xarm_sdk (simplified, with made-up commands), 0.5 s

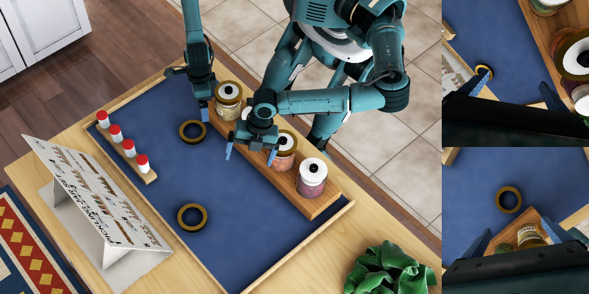R 515 -4 143, -1 0 -100, -51 -86 0, 105. L 549 240 164, 24 -1 -97, -69 70 -17, 105. Base. Camera 1124 849 1497, -34 -43 -84, -76 65 -2
right.set_servo_cartesian([514.8, -3.8, 143.3, 179.9, 0.5, -30.8])
right.set_gripper_position(808)
left.set_servo_cartesian([549.1, 240.1, 163.6, -169.9, 9.3, -133.6])
left.set_gripper_position(809)
base.move(0.0, 0.0, 0.0)

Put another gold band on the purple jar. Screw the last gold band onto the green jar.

right.set_servo_cartesian([552.3, -11.1, 67.0, 180.1, 0.2, 8.5])
left.set_servo_cartesian([652.8, 228.4, 117.9, -154.1, -4.5, -82.1])
